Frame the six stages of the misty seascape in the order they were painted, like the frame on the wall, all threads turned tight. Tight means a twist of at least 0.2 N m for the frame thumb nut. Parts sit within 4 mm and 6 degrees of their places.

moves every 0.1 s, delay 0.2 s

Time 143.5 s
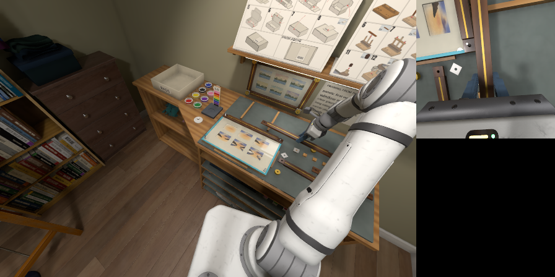C551 R617656373480597516563500578029e588540307

R440496487
R440497487500498500500
R441498487
R441499487500498501500
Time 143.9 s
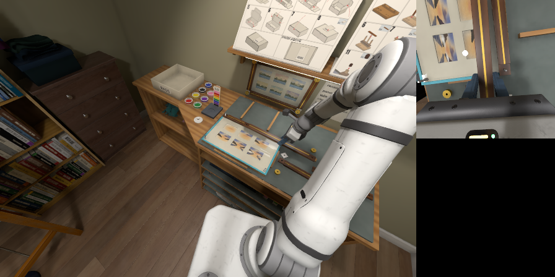C551 R590654367480597516561500579029e574530303

R440499487
R440498487500498501500
R440498487
R443499487500499501500
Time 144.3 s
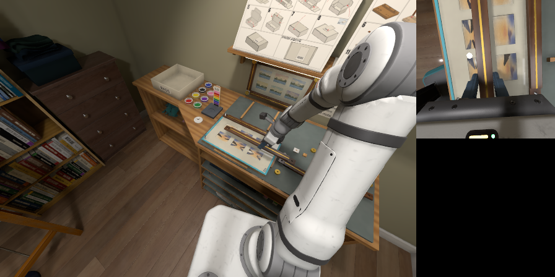C551 R564653362480597515559500581029e561524298

R446501488
R461506492
R481512497
R494511500
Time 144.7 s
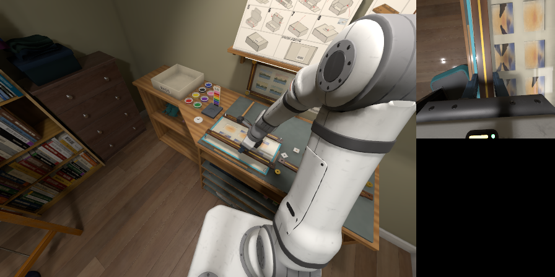C551 R540654356479597515558500582029e550521294

hold
R500500500500499500500
hold
hold
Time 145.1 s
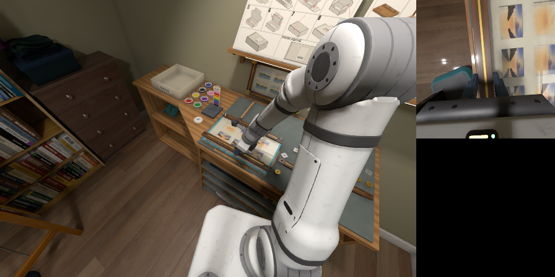C551 R536657356478596515558500582029e548523297

R500501500
R501503500
R501505501
R500506500
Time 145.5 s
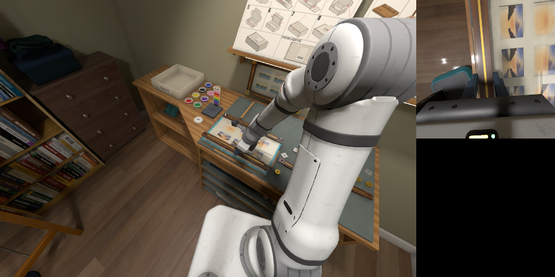C551 R537658356478596515557500582029e548523297

R500508499
R500512499
R500513500
R500511500
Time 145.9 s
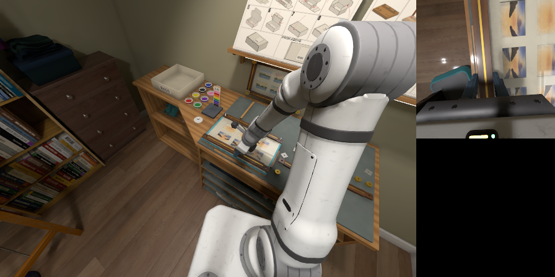C551 R537661356478596515557500582029e548524300

R500507499
hold
hold
hold
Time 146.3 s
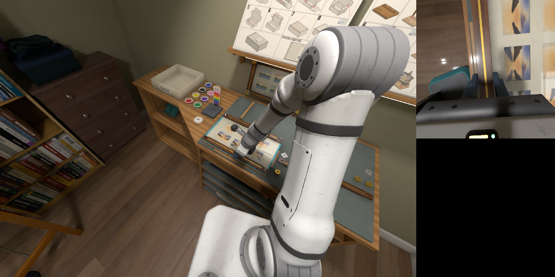C551 R537665356478596515557500582029e548527304

R499501500500500499510
R499501500500500500506
hold
hold
R500497500
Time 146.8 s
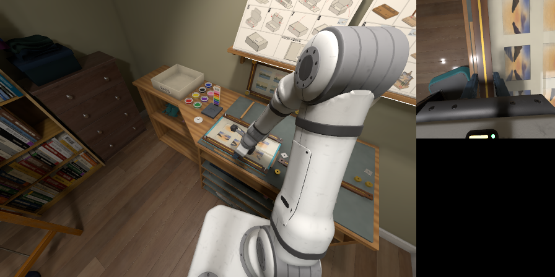C551 R537665356478596515557500582036e548527304

R501489500
R507481498500500499509
R525480492499501499500
R544484487498501498500
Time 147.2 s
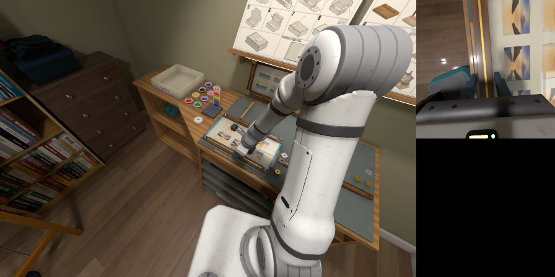C551 R537664356478596515557500582035e548526302

R557493484497501496500
R561500483496501495500
R563502482496502494500
R564503482496502494500
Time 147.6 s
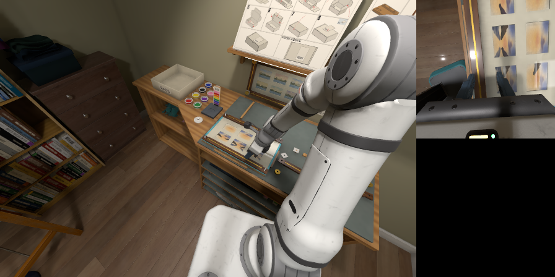C551 R553657351482597513558500581044e554522295

R564503481495502494500
R564503482495501493500
R564503482496501493500
R564503482496502494500
